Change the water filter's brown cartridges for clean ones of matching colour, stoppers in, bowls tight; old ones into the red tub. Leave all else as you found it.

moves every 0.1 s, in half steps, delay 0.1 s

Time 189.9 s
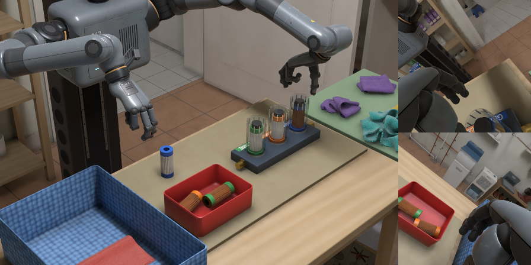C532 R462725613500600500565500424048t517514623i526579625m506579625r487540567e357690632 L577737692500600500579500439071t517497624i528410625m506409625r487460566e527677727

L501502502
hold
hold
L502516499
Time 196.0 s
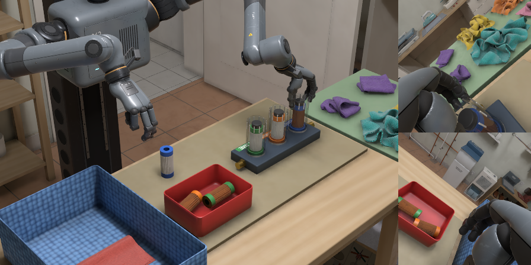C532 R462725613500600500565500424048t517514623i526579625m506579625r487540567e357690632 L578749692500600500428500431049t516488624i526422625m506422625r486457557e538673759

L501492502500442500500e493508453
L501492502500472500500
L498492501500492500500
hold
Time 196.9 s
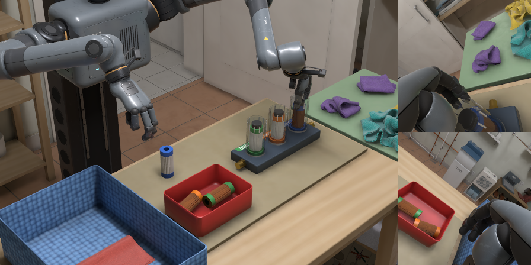C532 R463725613500600500565500424048t517514623i526579625m506579625r487540567e358690632 L578749692499600500466500406051t515489624i526421625m506421625r486457557e537675749

L498492501500522500500t500501500i500498500m500499500
L498498501500544500500t500502500i500498500m500498500
L498500501500570500500t501506499i501493500m500493499r500501503
L499502503500590500500t501507500i501491500m500489499r500501505e505484573
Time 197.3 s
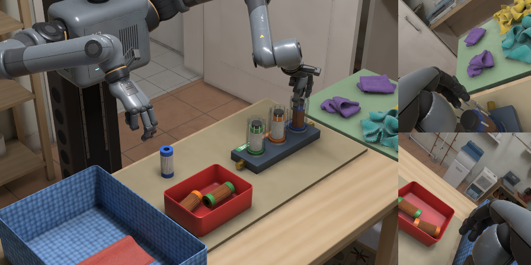C532 R462725613500600500565500424048t517514623i526579625m506579625r487540567e357690632 L578747692500600500451500413056t515491624i527419625m506418625r486457557e537674752

L499502503500598500500t501504500i501494500m500493499r500501505
L498500501498600501500t501501500i500498500m500499500r500501505
L498502501498600501500t501499500r500501505
L498502501500600500500t501499500r500501504e493510593
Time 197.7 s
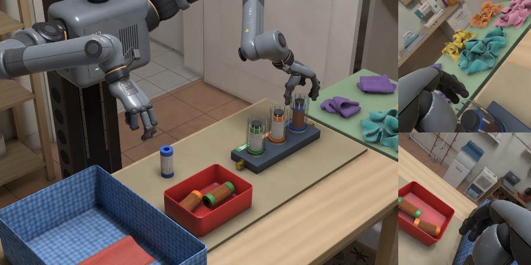C532 R462725613500600500565500424048t517514623i526579625m506579625r487540567e357690632 L578747692500600500409500458070t516497624i527411625m506409624r487458562e538672770

L499502503500600500500
L499500503498600501500t500499500
L499502503499598503500
L503500501498592501500
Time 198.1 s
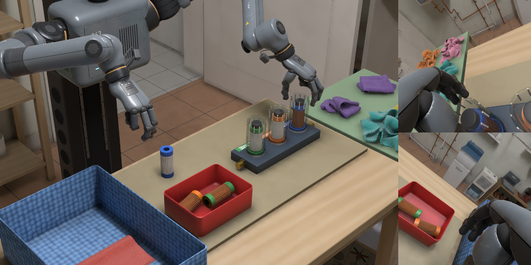C532 R462725613500600500565500424048t517514623i526579625m506579625r487540567e357690632 L578748692500600501409500542068t517496624i527411625m506411625r487460567e536676789

L504502500498584501500
L503502501500574500500
L503500501500570500500e500490489
L503500501500568500500
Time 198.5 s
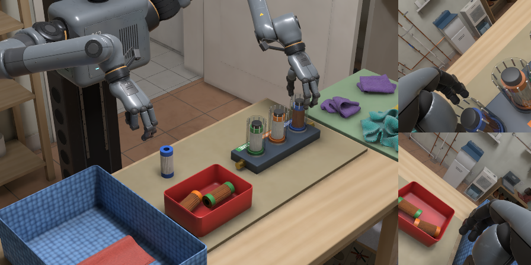C532 R462725613500600500565500424048t517514623i526579625m506579625r487540567e357690632 L578748693500600501453500588068t517495624i527411625m506411625r487460567e534677795

L500498500500570500500e513512478
L498502501503572501500e522530472
L500504500501584502500
L500502500501596502500
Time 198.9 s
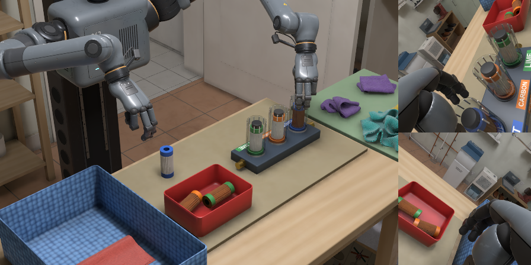C532 R462725613500600500565500424048t517514623i526579625m506579625r487540567e357690632 L578748692501600501503499600068t517495624i527411625m506411625r487460567e536679790

L497500499500600500500
L497502499500602500500
L498502501501602502500
L499502503503602501500e506528386
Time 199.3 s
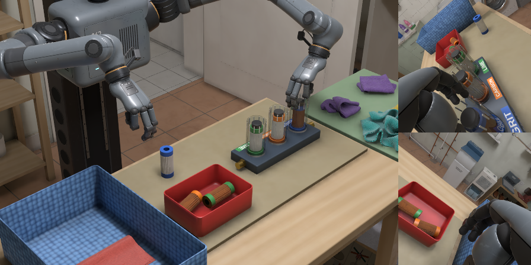C532 R462725613500600500565500424048t517514623i526579625m506579625r487540567e357690632 L578748692501600499570500571068t517495624i527411625m506411625r487460567e542685774

L501504502504602499500
L501502502504600499500e483516393
L499500503504592499500
L498498501502582499500e480502431
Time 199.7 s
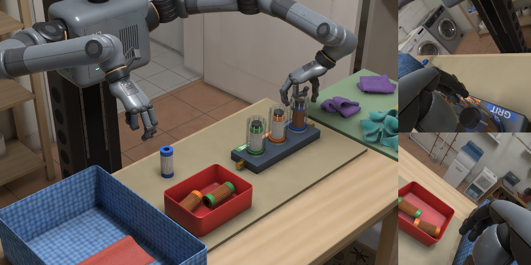C532 R462725613500600500565500424048t517514623i526579625m506579625r487540567e357690632 L578749692500600499599500512068t517495624i527411625m506411625r487460567e541691750

L499502503504576499500e475482439
L501500504503568497500e476468449
L503498501501552497500
L500498500502526499500
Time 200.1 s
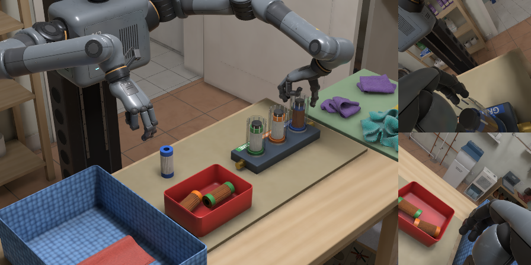C532 R462725613500600500565500424048t517514623i526579625m506579625r487540567e357690632 L577749692499600499588500453068t517495624i527411625m506411625r487460567e537688738

hold
hold
hold
hold
